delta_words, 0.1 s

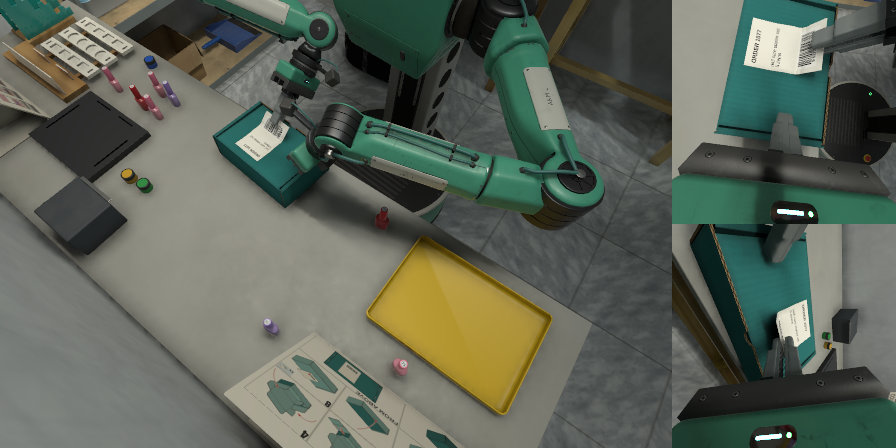R -140 655 608, -50 66 -56, -45 -75 -48, 4. L -81 669 506, -40 84 36, 68 1 73, 0. Base. Camera 752, -1 89 46, 100 1 0

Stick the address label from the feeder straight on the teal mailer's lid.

R down 3 tipaway 0 open 10 L down 5 away 1 tipright 1 B500500500
